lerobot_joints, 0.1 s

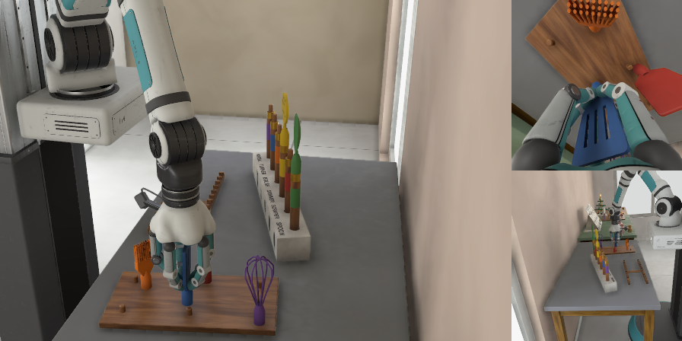R joints 44 35 116 0 29 -54, 395 -327 72, 0 0 -100, 99 17 0, 9, tips 0 -11 146, 12 -6 146, 7 11 147, -7 11 147, -12 -6 146. Torso joints 663. Base. Camera 723 -1164 669, -22 89 -41, 97 24 0
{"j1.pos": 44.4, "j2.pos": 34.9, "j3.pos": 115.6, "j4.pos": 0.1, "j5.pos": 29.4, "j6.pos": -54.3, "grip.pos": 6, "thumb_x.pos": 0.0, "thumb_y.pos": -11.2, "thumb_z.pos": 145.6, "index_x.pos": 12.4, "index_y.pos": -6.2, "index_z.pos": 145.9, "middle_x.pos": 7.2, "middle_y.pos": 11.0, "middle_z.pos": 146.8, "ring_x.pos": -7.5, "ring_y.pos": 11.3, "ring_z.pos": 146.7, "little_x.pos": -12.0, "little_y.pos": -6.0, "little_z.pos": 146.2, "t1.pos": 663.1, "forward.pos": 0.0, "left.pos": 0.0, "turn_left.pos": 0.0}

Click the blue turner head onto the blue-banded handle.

{"j1.pos": 44.0, "j2.pos": 29.3, "j3.pos": 117.4, "j4.pos": 0.1, "j5.pos": 33.3, "j6.pos": -54.0, "grip.pos": 0, "thumb_x.pos": 0.0, "thumb_y.pos": -10.4, "thumb_z.pos": 145.2, "index_x.pos": 10.3, "index_y.pos": -3.6, "index_z.pos": 144.4, "middle_x.pos": 4.7, "middle_y.pos": 6.2, "middle_z.pos": 144.1, "ring_x.pos": -5.0, "ring_y.pos": 7.4, "ring_z.pos": 144.6, "little_x.pos": -9.1, "little_y.pos": -3.4, "little_z.pos": 144.7, "t1.pos": 663.2, "forward.pos": -0.1, "left.pos": -0.1, "turn_left.pos": 0.0}
